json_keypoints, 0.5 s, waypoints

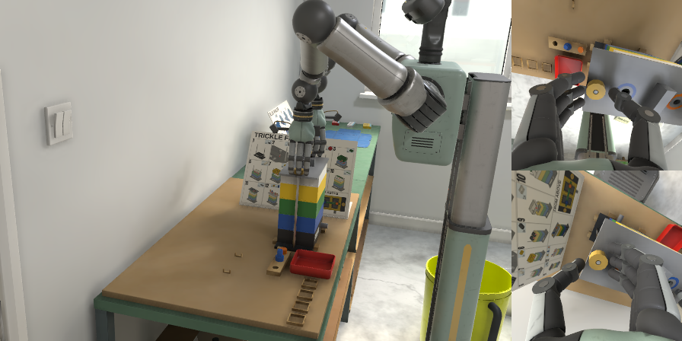R 396 -102 294, 0 0 -100, -48 88 0, 37, tips 0 -27 145, 23 25 147, 0 28 147, -23 25 146. L 392 110 294, 0 -1 -100, 15 -99 1, 36, tips 0 28 145, 23 -26 147, 0 -26 146, -23 -26 147. Base. Camera 105 1603 739, 26 -92 -29, -96 -29 4
{"right": {"points": [397.0, -101.5, 414.1, 410.1, -127.2, 294.2, 382.8, -76.9, 294.1], "thumb": [0.0, -27.2, 144.5], "index": [23.0, 24.8, 146.5], "middle": [0.0, 27.7, 146.5], "ring": [-23.0, 24.8, 146.2]}, "left": {"points": [392.0, 111.0, 413.6, 396.2, 82.7, 293.8, 387.9, 138.0, 293.5], "thumb": [0.0, 27.6, 145.2], "index": [23.0, -26.1, 146.6], "middle": [0.0, -26.1, 146.4], "ring": [-23.0, -25.6, 146.6]}, "base": [0.0, 0.0, 0.000]}

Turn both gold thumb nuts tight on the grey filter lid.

{"right": {"points": [397.8, -98.0, 414.3, 425.4, -98.5, 294.1, 369.1, -99.3, 294.4], "thumb": [0.0, -27.8, 144.4], "index": [23.0, 25.4, 146.6], "middle": [0.0, 26.9, 146.1], "ring": [-23.0, 24.9, 146.5]}, "left": {"points": [393.5, 111.7, 413.7, 420.3, 101.9, 293.9, 367.6, 120.5, 293.6], "thumb": [0.0, 27.7, 145.2], "index": [23.0, -26.2, 146.5], "middle": [0.0, -25.8, 146.5], "ring": [-23.0, -25.4, 146.5]}, "base": [0.1, 0.1, 0.000]}
